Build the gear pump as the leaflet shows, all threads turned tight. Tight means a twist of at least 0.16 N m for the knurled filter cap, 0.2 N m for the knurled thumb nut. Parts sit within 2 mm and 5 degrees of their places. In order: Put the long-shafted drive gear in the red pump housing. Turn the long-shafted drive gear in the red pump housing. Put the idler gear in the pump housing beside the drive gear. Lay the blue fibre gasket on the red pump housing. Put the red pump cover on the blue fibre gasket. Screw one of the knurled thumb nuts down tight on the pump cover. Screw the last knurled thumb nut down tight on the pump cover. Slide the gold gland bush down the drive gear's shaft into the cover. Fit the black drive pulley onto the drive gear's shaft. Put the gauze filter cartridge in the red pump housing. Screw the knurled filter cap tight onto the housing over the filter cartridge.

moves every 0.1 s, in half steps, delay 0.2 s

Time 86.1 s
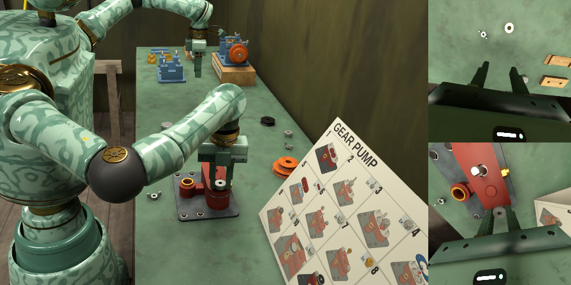C530 R511631433500600500598500482026e466586378 L494611572500600500509500400046e432552612

R499500501500606500500
R499500501501566499500
R500500500501524499500
R500500500500504500500
hold
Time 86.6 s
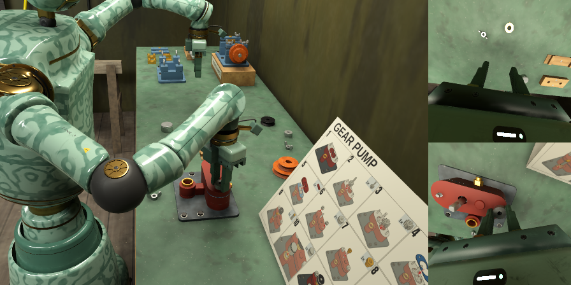C530 R511631433500600500562500422026e466592379 L494611572500600500509500400046e432552612

hold
R500500500500500500510
R500500500500500500507
hold
hold
R497498500500492500500
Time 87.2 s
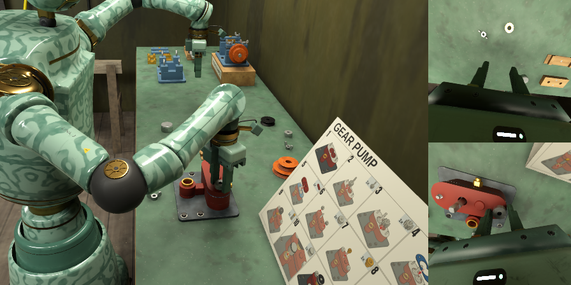C530 R512631433500600500562500421033e466592379 L494611572500600500509500400046e432552612

R497498500500454500500
R500498500500414500500
R500498500500394500500
R500498500500388500500
R499500499500388500500
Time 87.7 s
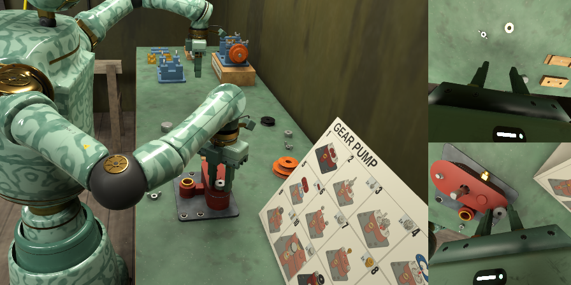C530 R511631433500600500593500463033e466588378 L494611572500600500509500400046e432552612

R499500499500388500500
R499498501500390500500
R499498501500390500500
R500498500500390500500
R499498499501388499500
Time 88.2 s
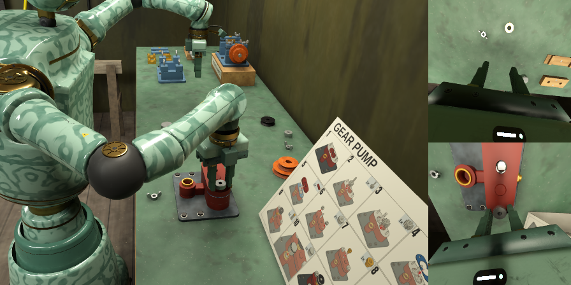C530 R511631433500600500580500560033e467582377 L494611572500600500509500400046e432552612

R499498499501388499500
R499500499500390500500
R500500500500390500500
R499498501500388500500
R500498500500390500500
